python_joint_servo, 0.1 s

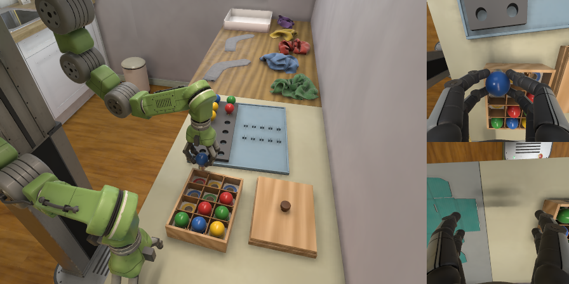R joints 14 -19 68 64 119 149 15, 459 -294 147, 0 0 -100, 0 100 0, 126, tips 18 -74 147, 18 74 147, -18 74 147, -18 -74 147. L joints -12 -3 44 73 115 154 -57, 495 112 128, -1 1 -100, 100 -6 -1, 26, tips 19 21 146, 18 -21 146, -18 -22 146, -18 22 146. Torso joints 809. Base. Camera 679 -495 784, -17 72 -67, 97 23 0
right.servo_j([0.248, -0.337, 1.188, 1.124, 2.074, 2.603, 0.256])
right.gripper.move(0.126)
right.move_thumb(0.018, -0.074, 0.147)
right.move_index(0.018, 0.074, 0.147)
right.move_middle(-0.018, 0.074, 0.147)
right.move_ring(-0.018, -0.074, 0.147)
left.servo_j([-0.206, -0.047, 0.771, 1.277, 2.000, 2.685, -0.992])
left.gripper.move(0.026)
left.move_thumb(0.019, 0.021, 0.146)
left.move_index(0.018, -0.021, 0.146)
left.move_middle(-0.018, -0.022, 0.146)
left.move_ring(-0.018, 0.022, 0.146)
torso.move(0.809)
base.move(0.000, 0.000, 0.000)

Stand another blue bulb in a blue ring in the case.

right.servo_j([0.249, -0.337, 1.188, 1.125, 2.075, 2.604, 0.255])
left.servo_j([-0.315, 0.006, 0.716, 1.279, 2.013, 2.679, -0.876])
left.gripper.move(0.011)
left.move_thumb(0.018, 0.014, 0.144)
left.move_index(0.018, -0.012, 0.143)
left.move_middle(-0.018, -0.011, 0.142)
left.move_ring(-0.018, 0.011, 0.143)
